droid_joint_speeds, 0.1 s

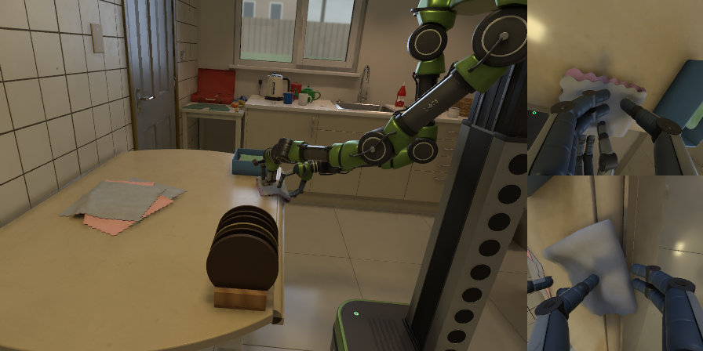R joints 16 -16 92 93 -22 82, 518 -272 777, 61 7 -79, -78 -9 -62, 44, tips 0 -31 145, 12 30 146, -12 30 146. L joints -36 31 49 53 -30 119, 609 -241 828, 19 -36 -91, 43 -81 40, 13, tips 0 15 145, 12 -15 147, -12 -15 147. Torso joints 656. Base. Camera 566 1030 1342, 4 -93 -36, -100 -6 6

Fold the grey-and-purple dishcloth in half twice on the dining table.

[0.00, 0.00, 0.00, 0.00, 0.00, 0.00, 0.66, 0.000, 0.000, 0.000, 0.000, 0.000, 0.000, 0.000, 0.000, 0.000, 0.00, 0.07, -0.24, 0.26, 0.09, -0.29, 0.89, 0.000, 0.000, 0.000, 0.000, 0.000, 0.000, 0.000, 0.000, 0.000, 0.000, 0.000, 0.000, 0.00]
